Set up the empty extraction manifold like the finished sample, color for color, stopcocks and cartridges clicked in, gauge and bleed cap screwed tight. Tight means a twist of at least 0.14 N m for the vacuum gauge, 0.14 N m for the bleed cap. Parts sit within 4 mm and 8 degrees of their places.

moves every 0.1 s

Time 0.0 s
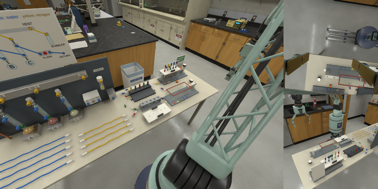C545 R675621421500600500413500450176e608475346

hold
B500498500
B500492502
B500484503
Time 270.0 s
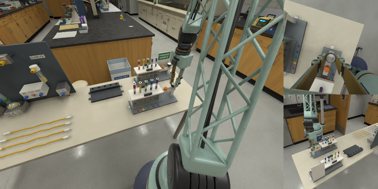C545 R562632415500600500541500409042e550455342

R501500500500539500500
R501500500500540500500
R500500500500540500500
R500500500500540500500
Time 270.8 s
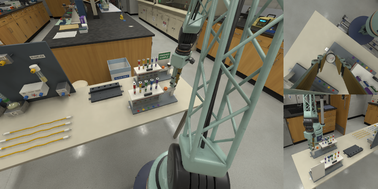C545 R562632415500600500433500425042e551455342

R500500500500540500500
R500500500500540500500
R500500500500540499500
R500500500500539500500
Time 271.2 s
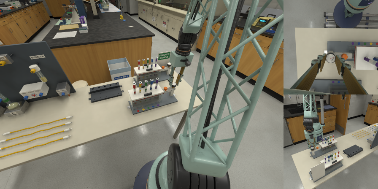C545 R562632415500600500401500485042e550455342

R500500500500539500500
R500500500500539499500
R500500500500540500500
R500500500500540500500
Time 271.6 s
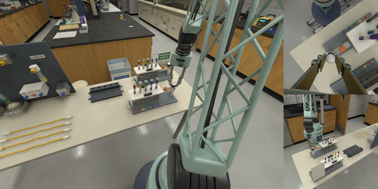C545 R562632415500600500411500545042e550455342

R500500500500539500500
R500501500500540500500
R500501500500540500500
R500501500500540500500
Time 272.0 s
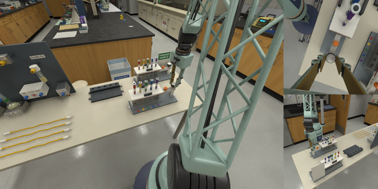C545 R562632415500600500453500588042e550455342

R500501500500539500500
R500501500500539500500
R500501500500540500500
R500501500500540500500
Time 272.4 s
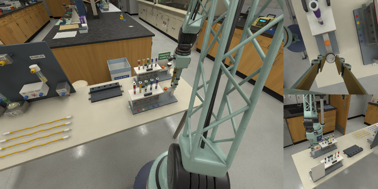C545 R562632415500600500512500599042e550455342

R500501500500540500500
R500501500500540500500
R500501500500540500500
R500501500500539500500
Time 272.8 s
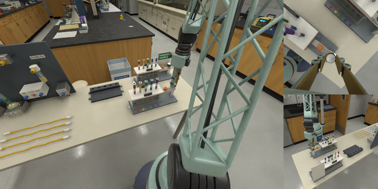C545 R562632415500600500561500579042e550455342

R500501500500539500500
R500501500500540500500
R500501500500539500500
R500501500500536500500
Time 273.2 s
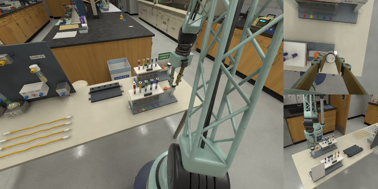C545 R562632415500600500597500523042e550455342

R500501501500523500500
R500501500500509500500
hold
hold
R500501501500500500510
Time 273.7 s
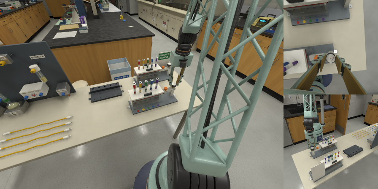C545 R562632415500600500600500509042e550455342

R500501500500500500506
hold
hold
hold
hold
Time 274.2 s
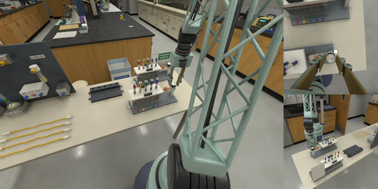C545 R562632415500600500600500508049e550455342

R500500501500494500500
R500500500500478500500
R500500500500465500500
R500499500500461500500
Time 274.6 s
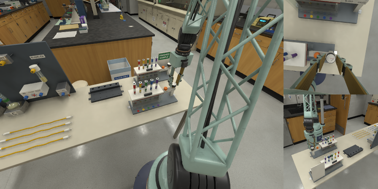C545 R562632415500600500593500537048e550455342

R500500500500460500500
R500500500500460500500
R500500500500460500500
R500500500500460500500
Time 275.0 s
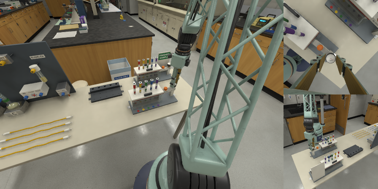C545 R562632415500600500554500584048e550455342

R500500500500460500500
R500500500500460500500
R500500500500460500500
R500500500500461500500
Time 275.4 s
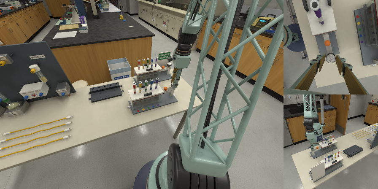C545 R562632415500600500503500600048e550455342

R500500500500460500500
R501500500500460500500
R501500500500460500500
R500500500500460500500
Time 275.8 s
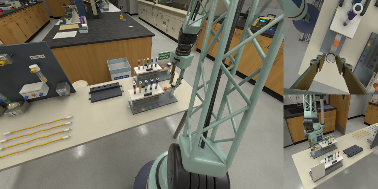C545 R562632415500600500438500578048e550455342

R499500500500461500500
R500500500499461500500
R500500500499460500500
R500500501500460500500
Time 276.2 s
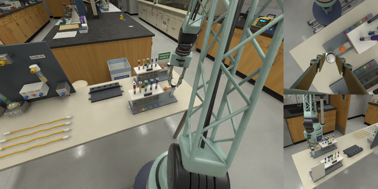C545 R562632415500600500404500528048e550455342

R500500500500460500500
R500500500500460500500
R500500500500460500500
R500500500500460500500
